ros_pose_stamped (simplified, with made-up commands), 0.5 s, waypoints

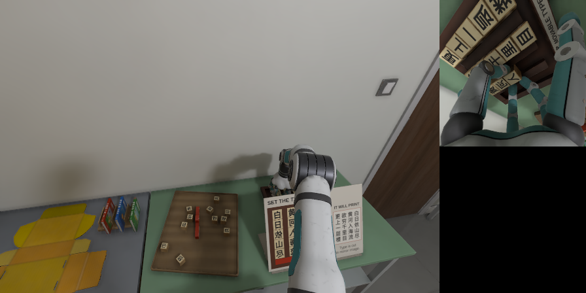R 675 -280 46, 1 0 -100, 13 99 0, 28, tips 0 -21 147, 102 -33 138, 13 18 147, -13 18 147, -102 -33 138. Base. Camera 29 167 876, 80 -16 -58, -20 -98 0
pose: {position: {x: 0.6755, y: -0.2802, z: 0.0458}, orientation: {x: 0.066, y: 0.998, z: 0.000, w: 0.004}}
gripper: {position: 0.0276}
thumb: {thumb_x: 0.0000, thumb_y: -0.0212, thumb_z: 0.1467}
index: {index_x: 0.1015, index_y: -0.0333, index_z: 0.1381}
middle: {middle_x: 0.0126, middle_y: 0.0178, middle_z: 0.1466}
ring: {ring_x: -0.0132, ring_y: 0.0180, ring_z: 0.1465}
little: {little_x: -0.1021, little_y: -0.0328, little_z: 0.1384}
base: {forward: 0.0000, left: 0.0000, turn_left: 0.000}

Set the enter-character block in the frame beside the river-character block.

pose: {position: {x: 0.6754, y: -0.2804, z: 0.0471}, orientation: {x: 0.066, y: 0.998, z: 0.000, w: 0.004}}
gripper: {position: 0.0305}
thumb: {thumb_x: 0.0000, thumb_y: -0.0224, thumb_z: 0.1468}
index: {index_x: 0.1014, index_y: -0.0334, index_z: 0.1381}
middle: {middle_x: 0.0132, middle_y: 0.0190, middle_z: 0.1465}
ring: {ring_x: -0.0141, ring_y: 0.0187, ring_z: 0.1465}
little: {little_x: -0.1031, little_y: -0.0328, little_z: 0.1384}
base: {forward: 0.0001, left: 0.0000, turn_left: 0.000}
